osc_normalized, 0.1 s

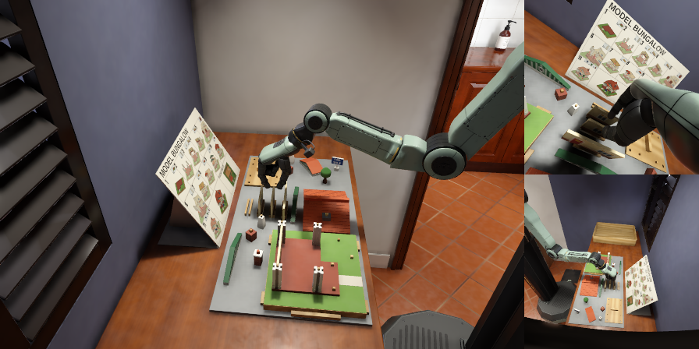R 696 14 123, -1 0 -100, 99 12 -1, 7, tips 19 38 148, 21 76 150, 8 52 90, -13 48 80. Base. Camera 419 915 809, 27 -78 -57, -95 -32 -1

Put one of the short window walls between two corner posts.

[-0.001, -0.005, 0.000, -0.010, 0.003, 0.002, 0.88, 0.000, 0.000, 0.000, 0.000, 0.000, 0.000, 0.000, 0.000, 0.000, 0.000, 0.000, 0.000, 0.000, 0.000, 0.000]
